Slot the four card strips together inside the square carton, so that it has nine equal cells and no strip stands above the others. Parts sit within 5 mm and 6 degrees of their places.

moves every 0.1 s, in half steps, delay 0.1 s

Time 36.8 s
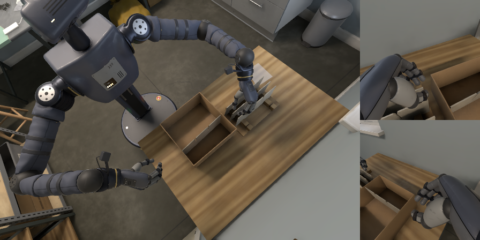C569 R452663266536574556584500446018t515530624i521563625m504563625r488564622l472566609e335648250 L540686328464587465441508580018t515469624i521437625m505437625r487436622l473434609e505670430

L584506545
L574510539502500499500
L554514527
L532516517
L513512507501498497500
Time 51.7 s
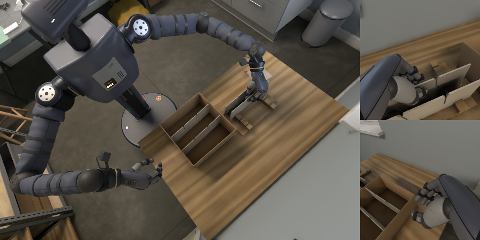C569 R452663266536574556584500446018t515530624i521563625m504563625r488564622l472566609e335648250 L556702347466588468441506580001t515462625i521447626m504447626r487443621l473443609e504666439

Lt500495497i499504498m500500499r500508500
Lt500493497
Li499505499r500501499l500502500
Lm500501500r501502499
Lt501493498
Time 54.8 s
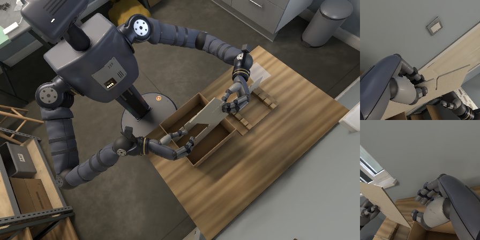C569 R485648288577529557561494421018t515530624i521563625m504563625r488564622l472566609e363667254 L517642313420493440440510579000t515462624i521448626m504447625r488448621l472450610e501681423

R504500503502500499500 L475482480486502517500e492520482
L486490487491500509500
hold
Lt500494498l499500500
hold
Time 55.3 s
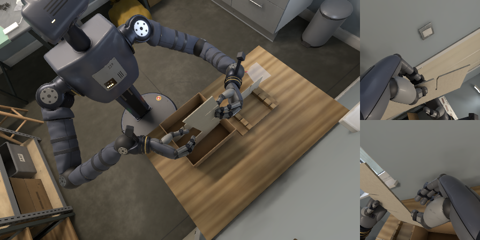C569 R486647288578527557560494420018t515530624i521563625m504563625r488564622l472566609e364668255 L511638308422476443439510579000t515462624i521448626m504447625r488448621l472450610e499686418

hold
hold
R507500512498504497500
R517500523498506492500
R529494532498506492500
R539488533e551508518
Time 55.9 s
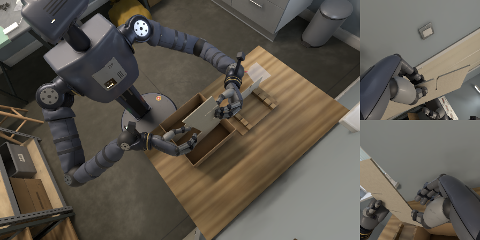C569 R488647291580525554558491419018t515530624i521563625m504563625r488564622l472566609e367671257 L511638308422476443439510579000t515462624i521448626m504447625r488448621l472450610e499686418

R539486529
R530490522
R516494512
hold
hold
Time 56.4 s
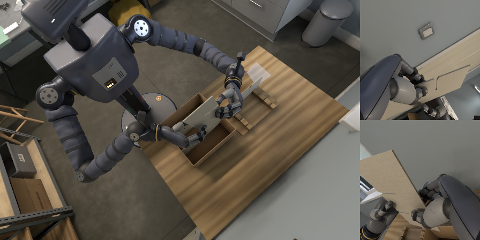C569 R496645297581525553557490418018t515530624i521563625m504563625r488564622l472566609e378672260 L511638308422476443439510579000t515462624i521448626m504447625r488448621l472450610e499685418

hold
Lt499494498l501501499
hold
hold
Rt500504501i500495500m500495500r500495500l500495500
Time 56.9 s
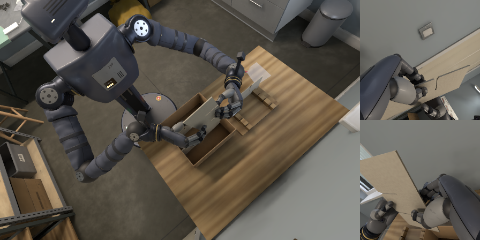C569 R496645297581525553557490418018t515530624i521563625m504563625r488564622l472566609e378672260 L511638308422476443439510579000t515462624i521448626m504447625r488448621l472451609e499685418

hold
Rt500504500i500494500m500495500r500494500l500494500 Li500505498l500499500
Rt500506500i500494500m500495500r500494500l500494500
Rt500506500i500494500m500495500r500494500l500494500
Ri500494500m500494500r500494500l500494500
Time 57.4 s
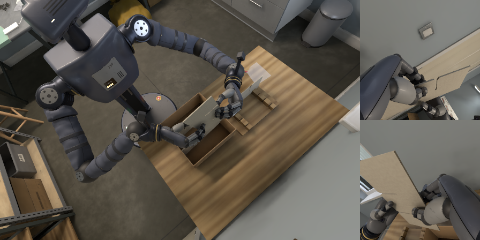C569 R496645297581525553557491418005t515536625i521556626m504556626r487556622l472557609e378672260 L511638308422476443439510579000t515462624i521448626m504447625r488448621l472450609e499685418

Rt500506500m500495500
Rt500504498i500497498m500499499r500495499l501495500
Rt501509496i500496497
Ri500496498r500498499
Rt501511497i499495499m500498499l500498500
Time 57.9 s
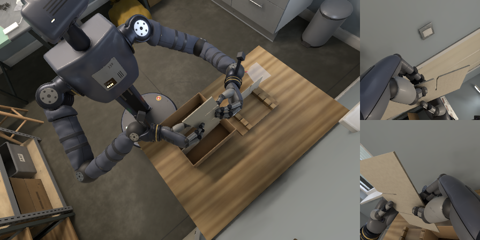C569 R496645297581525553557490418000t515538624i521553625m504553625r487550622l473550610e378672260 L511638308422476443439510579000t515462624i521448626m504447625r488448621l472450609e499685418

R500500500t500510498i499494499
hold
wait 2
Lt500497499i500503499
Lt501500500i500501500
Lt500502500i500498500m500498500r500498500l500498500
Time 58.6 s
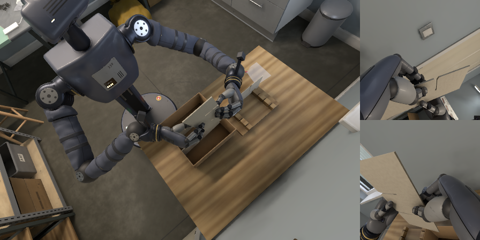C569 R496645297581525553557490418000t515539625i521553626m504553625r487551622l472549610e378672260 L511638308422476443439510579000t515463624i521447626m504447625r488448621l472450609e499685418

Lt500503500i500496500m500497500r500497500l500497500
Lt499504500i500493501m500495500r500495500l500495500
Lt500507500i500489500m500491500r500492500l500492500
Lt500504500i500493499r500491500l500490500
Ll500493500
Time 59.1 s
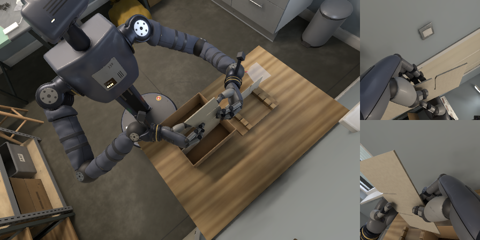C569 R496645297581525553557491418000t515539625i521553626m504553625r487551622l472549610e378672260 L511638308422476443439510579015t515469624i521438626m504440625r488441621l472442609e499685418

Ll500494500
hold
R495502498 L507496505
R486504492 L518492513
R476508486496498500500 L538488527
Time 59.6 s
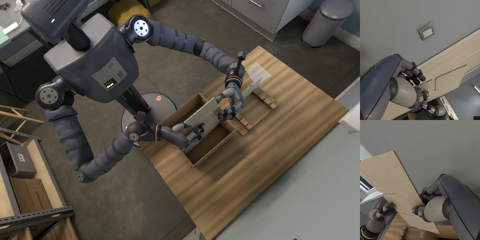C569 R495645297581525553557491418000t515539625i521553626m504553625r487551622l472549610e378672260 L512637308422476443439510579018t515470624i521436625m504437625r488436621l472435609e499685418

R468512483488494502500 L559484540503500496500
R474514489474486507500 L565494551508500489500
R485512502462480510500e474436469 L561516556516498480500
R494510510454476512500 L547534552522498474500
R496510514450474514500 L534542545523498471500
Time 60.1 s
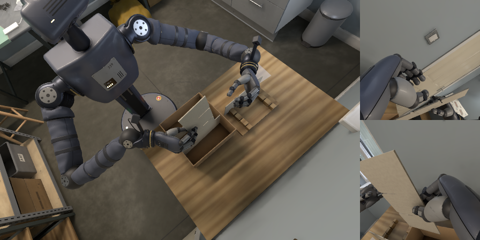C569 R489649295573541555566477429000t515539625i521553626m504553625r487551622l472549610e369665255 L527638320420490440440510579018t515470624i521436625m504437625r488436621l472435609e502679423

R496510514450476514500 L525546541523498471500
R496510514451476515500 L523548538525498470500
R497510515451474515500 L523548538524498469500
R497510515450474514500 L523546538524498469500e504470532
R496510518450476514500 L523546538525498470500e502470533
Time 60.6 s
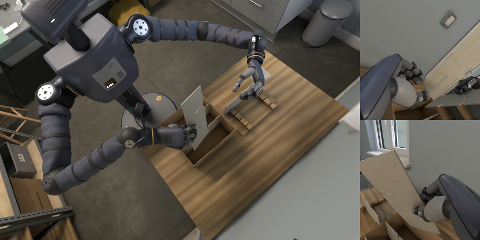C569 R487653298553573543584461462000t515539625i521553626m504553625r487551622l472549610e370644251 L535653331424525440441509580018t515470624i521436625m504437625r488436621l472435609e504672431

R496510518452476513500 L523546538525498470500
R495512516452474513500 L521548538522498470500
R496514518450474514500e526442513 L520548537524498469500
R496514518450476514500 L520548537525496470500
R495514519450476514500 L522546536525496470500
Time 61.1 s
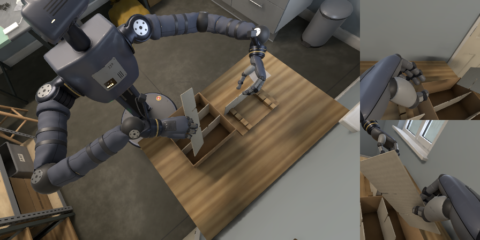C569 R486657302536592514593464501000t515539625i521553626m504553625r487551622l472549610e376629253 L541667342437558448441508580018t515470624i521436625m504437625r488436621l472435609e504665439

R495514519450474514500 L522550536525498470500
R495514519452474513500 L519548535522498470500
R495516519452476513500 L518550533523498471500
R496516521450476514500e538456532 L518550533523498471500
R495524519453476515500e536460532 L515548526517498477500
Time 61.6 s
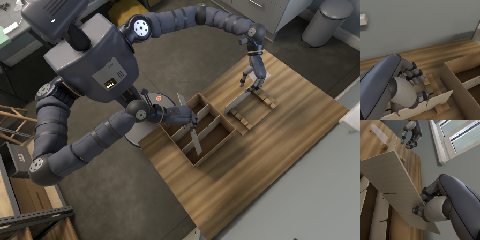C569 R484662306524594477592485536000t515539625i521553626m504553625r487551622l472549610e385617259 L548682352457582463441506581018t515470624i521436625m504437625r488436621l472435609e502661446

R494536517457478513500i499493497r501500500e538474532 L510542517510498485500
R496544514468484509500e530492520 L505530509508500493500
R498540505482492505500 L502512503
R498530501
R498512501500498500500
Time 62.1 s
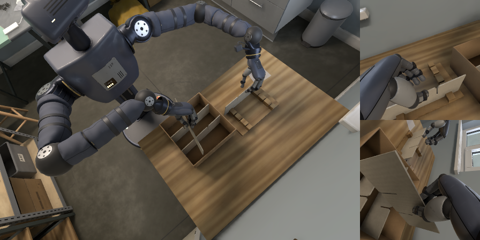C569 R483671308521586454586506550000t515539625i520553626m504553625r488551622l472549610e393612265 L550690356466589469441505581018t515470624i521436625m504437625r488436621l472435609e501659449

R498502501
hold
hold
hold
R488504491499502498500
R476510481
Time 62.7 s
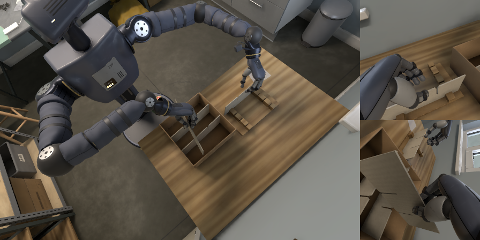C569 R483672308522586454586505551000t515539625i520553626m504553625r488551622l472549610e393613265 L550690356466589469441505581018t515470624i521436625m504437625r488436621l472435609e501659449

R465514474499502498500
R460514469
R464514472499502498500
R472512479
R484510488
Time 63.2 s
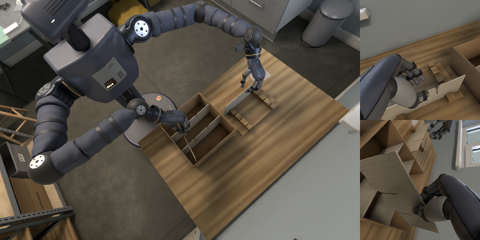C569 R474675301523585453587504549000t515539625i520553626m504553625r488551622l472549610e385616259 L550689356466589469441505581018t515470624i521436625m504437625r488436621l472435609e501659449

R495510496500498500500
R499506498500488500500e487500493
R497502499500476500500
R496498500502470499500
R495500498500472500500
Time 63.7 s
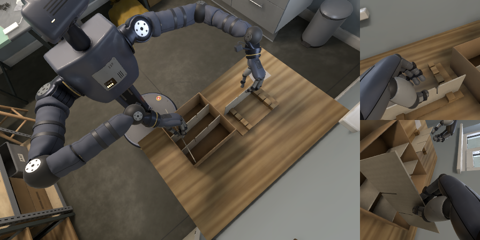C569 R473677300527585455582504557000t515539625i520553626m504553625r488551622l472549610e380617257 L550690356466589469441505581018t515470624i521436625m504437625r488436621l472435609e501659449

R498504497500482500500t501510496r499500500
R500508500500490500500
R501510502
R500510500
R498512501e503502501
